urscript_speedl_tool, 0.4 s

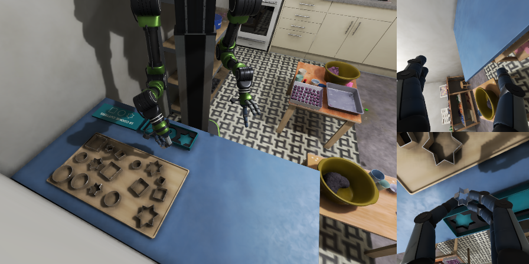R -155 721 524, 0 100 -1, -74 0 67, 16, tips 0 -16 144, 12 18 147, -12 14 145. L 277 671 645, 17 32 -93, -6 95 31, 126, tips 0 75 145, 12 -74 147, -12 -74 147. Base. Camera 1612, 1 77 64, 100 -1 0

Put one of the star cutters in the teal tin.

speedl(in_tool([-0.220, -0.022, 0.014, 0.00, -0.01, -0.02]), a=5) # right
rq_move(254) # right
set_thumb([0.000, 0.000, 0.000]) # right
set_index([0.000, 0.000, 0.000]) # right
set_middle([0.000, 0.000, 0.000]) # right
speedl(in_tool([0.000, 0.000, 0.000, 0.00, 0.00, 0.00]), a=5) # left
rq_move(0) # left
set_thumb([0.000, 0.000, 0.000]) # left
set_index([0.000, 0.000, 0.000]) # left
set_middle([0.000, 0.000, 0.000]) # left
set_base([0.000, 0.000, 0.000])
